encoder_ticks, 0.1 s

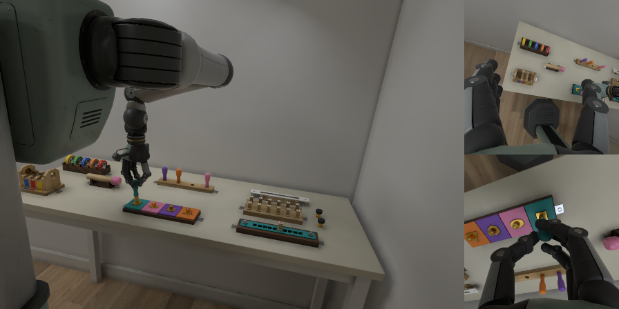R joints 89 17 -109 105 -72 -7 105, 440 -42 106, 1 0 -100, 31 95 0, 14, tips 0 -11 143, 23 0 142, 0 21 147, -23 5 144. L joints 45 122 -27 140 -46 15 -127, 432 384 439, 62 -18 -77, 2 -97 25, 126, tips 0 76 145, 23 -74 147, 0 -74 147, -23 -74 147. Torso joints 813. Base. Camera -411 -427 520, 95 6 -30, 9 -99 9
3055,2241,808,3244,1233,1971,3244,14,0,-11,143,23,0,142,0,21,147,-23,5,144,2558,3438,1739,3636,1523,2214,609,126,0,76,145,23,-74,147,0,-74,147,-23,-74,147,813,0,0,2048

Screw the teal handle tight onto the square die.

3055,2241,808,3243,1233,1971,3245,15,0,-12,143,23,1,142,0,22,147,-23,6,144,2558,3438,1739,3636,1523,2214,609,126,0,76,145,23,-74,147,0,-74,147,-23,-74,147,813,0,0,2048
